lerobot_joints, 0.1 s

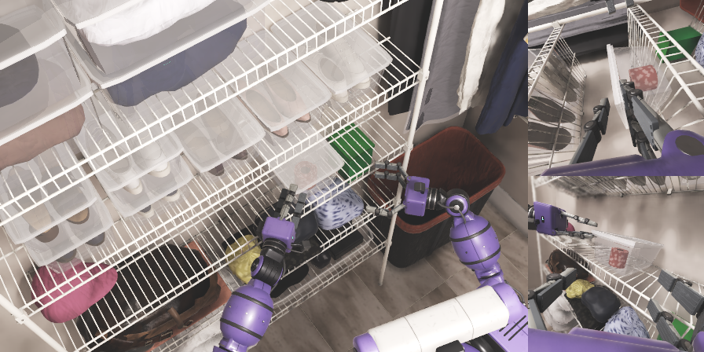R joints 15 31 25 114 -91 58 -41, 555 -271 1186, 76 64 -7, 65 -76 0, 128. L joints 57 49 -44 107 -145 14 -57, 645 -54 1246, 62 -78 0, 0 0 -100, 26. Torso joints 537. Camera -123 416 2735, 49 -25 -84, -55 -83 -8
{"right_j1.pos": 14.6, "right_j2.pos": 31.1, "right_j3.pos": 24.8, "right_j4.pos": 114.3, "right_j5.pos": -91.3, "right_j6.pos": 57.9, "right_j7.pos": -41.3, "right_grip.pos": 100, "left_j1.pos": 57.5, "left_j2.pos": 49.4, "left_j3.pos": -43.6, "left_j4.pos": 107.3, "left_j5.pos": -145.2, "left_j6.pos": 14.1, "left_j7.pos": -57.2, "left_grip.pos": 20, "t1.pos": 536.9}

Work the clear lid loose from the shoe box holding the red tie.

{"right_j1.pos": 14.7, "right_j2.pos": 31.1, "right_j3.pos": 24.8, "right_j4.pos": 114.3, "right_j5.pos": -91.3, "right_j6.pos": 57.9, "right_j7.pos": -41.3, "right_grip.pos": 100, "left_j1.pos": 57.5, "left_j2.pos": 49.4, "left_j3.pos": -43.5, "left_j4.pos": 107.2, "left_j5.pos": -144.9, "left_j6.pos": 14.2, "left_j7.pos": -57.5, "left_grip.pos": 0, "t1.pos": 536.8}
